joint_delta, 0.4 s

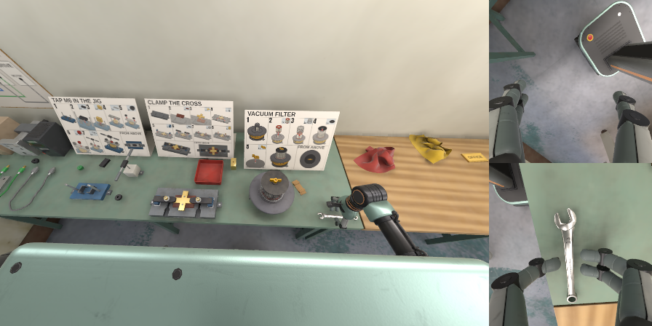R joints -19 37 108 35 -86 13, 328 -390 878, 0 0 -100, 100 -4 0, 25, tips 0 -22 130, 12 21 130, -12 20 130. L joints -58 32 123 18 -62 69, 108 330 832, 0 0 -100, -64 -77 0, 126, tips 0 75 145, 12 -74 147, -12 -74 147. Torso joints 861. Base. Camera 120 2 1609, 54 2 -84, 3 -100 0

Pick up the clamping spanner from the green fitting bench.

R504487485489506488501t500500500i500500500m500500500 B500500500
